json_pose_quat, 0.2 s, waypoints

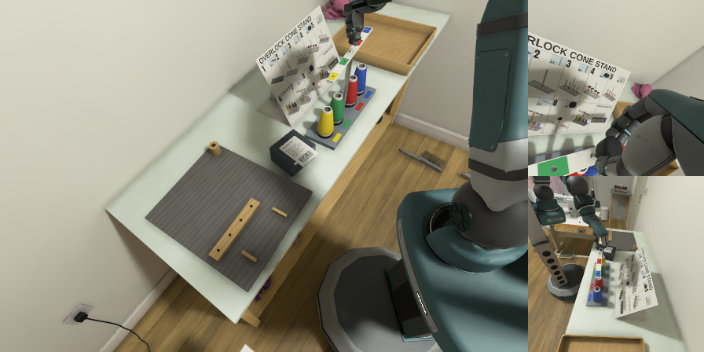R 132 -627 1123, 0 0 -100, 10 -100 0, 24, tips 15 26 124, 22 65 125, 4 66 125. Base. Camera 380 178 1636, 7 -55 -83, -99 4 -11
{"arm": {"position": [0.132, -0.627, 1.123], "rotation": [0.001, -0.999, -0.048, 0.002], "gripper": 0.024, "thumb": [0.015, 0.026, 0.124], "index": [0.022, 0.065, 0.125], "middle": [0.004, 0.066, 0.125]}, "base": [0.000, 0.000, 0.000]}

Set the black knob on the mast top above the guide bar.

{"arm": {"position": [0.132, -0.627, 1.120], "gripper": 0.010, "thumb": [0.015, 0.031, 0.123], "index": [0.021, 0.062, 0.125], "middle": [0.004, 0.063, 0.124]}}
